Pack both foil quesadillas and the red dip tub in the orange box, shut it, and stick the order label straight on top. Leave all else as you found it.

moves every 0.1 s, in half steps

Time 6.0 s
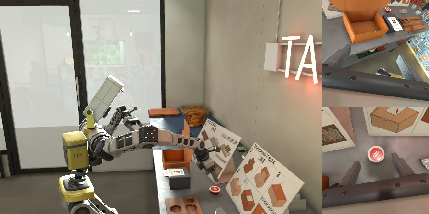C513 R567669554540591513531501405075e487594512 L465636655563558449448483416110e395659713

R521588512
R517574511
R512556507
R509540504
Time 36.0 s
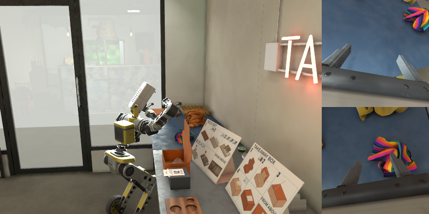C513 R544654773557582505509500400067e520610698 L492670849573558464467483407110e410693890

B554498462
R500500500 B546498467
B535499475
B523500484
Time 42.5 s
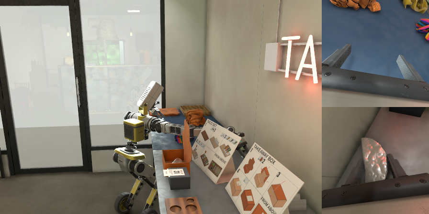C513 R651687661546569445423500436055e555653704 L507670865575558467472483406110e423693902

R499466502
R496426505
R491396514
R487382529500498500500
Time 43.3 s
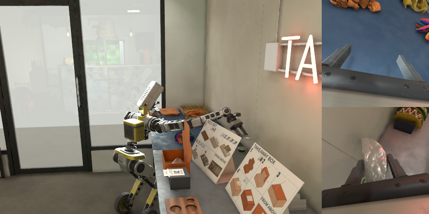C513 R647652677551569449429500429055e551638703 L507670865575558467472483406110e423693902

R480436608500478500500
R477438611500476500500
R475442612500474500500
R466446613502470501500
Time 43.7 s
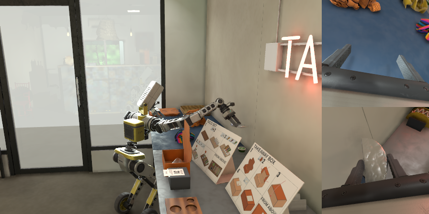C513 R643640697558569457440500420055e547632703 L507670865575558467472483406110e423693902

R457452612502468501500
R447456611500466500500
R443464611500464500500
R435468608502462501500e489496494
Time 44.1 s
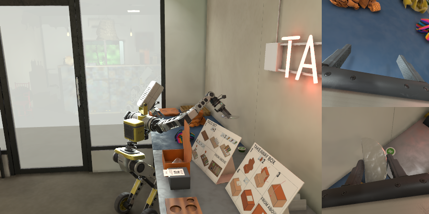C513 R631629724568569474464500407055e544628702 L507670865575558467472483406110e423693902

R429472608502462501500e493496497
R425476606502460501500e491496496
R422480605502460501500e490490498
R419482602502458501500e492490499
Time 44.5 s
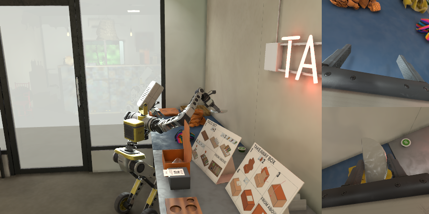C513 R615624746572569494491500400055e541627701 L507670865575558467472483406110e423693902

R414484602500458500500e491488501
R410486601500458500500
R412488597501458503500
R427492579501464503500
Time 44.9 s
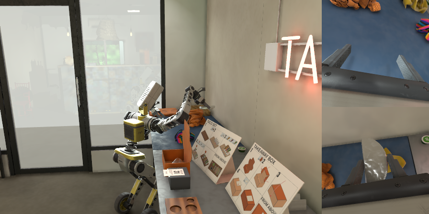C513 R596621767571569515521499402055e539623702 L507670865575558467472483406110e424693902

R448496557502474501500
R473496531502486501500
R491498512
hold
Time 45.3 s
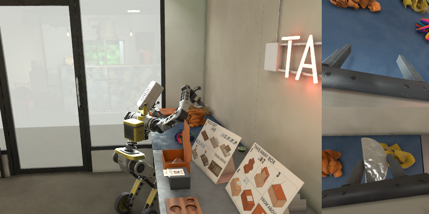C513 R589620774568569523533500406055e538621702 L507670865575558467472483406110e424693902

hold
hold
B496500502
B488500506
B479500512
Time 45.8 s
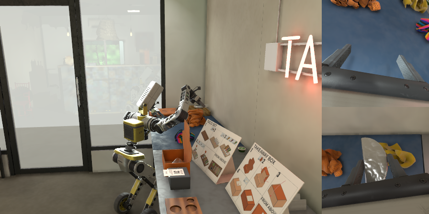C513 R589620774568570524533500406055e537621702 L506670865575558467472483406110e421693901

B471500517
B463499521
R500498500 B455499525
B449499528
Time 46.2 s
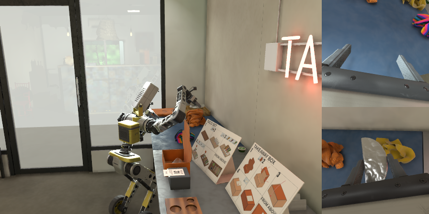C513 R580620772566570527538500408055e531621696 L492670858576558471477483404110e403693888

B444498532
B439498535
R498500499 L498500499 B435498537
B432498538
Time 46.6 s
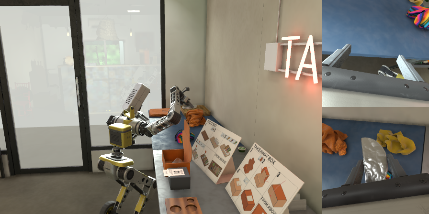C513 R563620767563570534547500412055e522621686 L467670844579558479487483402110e375693864

B430497540
B429497540
B429497540
B430497540
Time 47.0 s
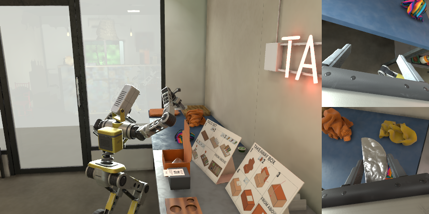C513 R541620757558570542559500419055e512621673 L436670820581558490500483401110e345694832

B432498539
B436498536
B440498533
B446498531
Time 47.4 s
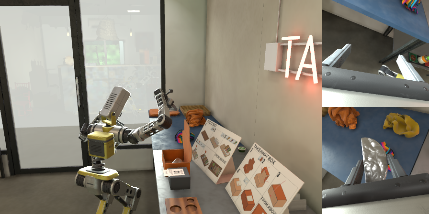C513 R525620746553569548567500426055e505621660 L413670798582558499511483402110e322694799

B452499528
B458499524
B465500519
L502500501 B473500515
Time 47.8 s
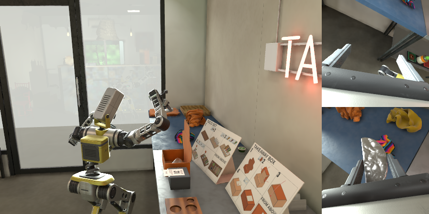C513 R514620738550569552572500431055e501621651 L399670781581558505518483403110e308694776

R502500501 B482500511
B491500506
B495500500
B489500492
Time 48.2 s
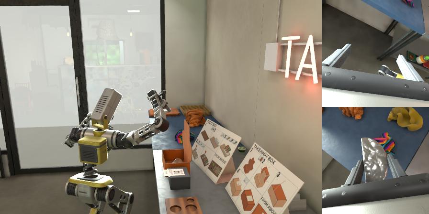C513 R512620736549570553574500433055e500621648 L396670777581558506520483403110e305693770

B478500485
B465501477
L501498498 B455501471
R500498496 B446501465
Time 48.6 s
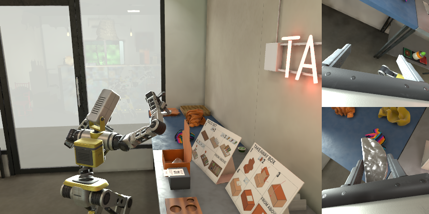C513 R510620716552570550569500428055e493621629 L397670764581558501513483402110e306693762

B440502461
B435503458
B434503457
L500500500 B434503456
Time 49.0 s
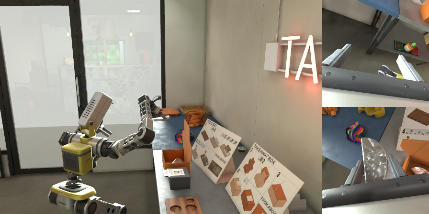C513 R503620675557569543560500420055e475621591 L397670737581558491501483401110e306693747

B437502458
B441502461
B448502466
B457502471
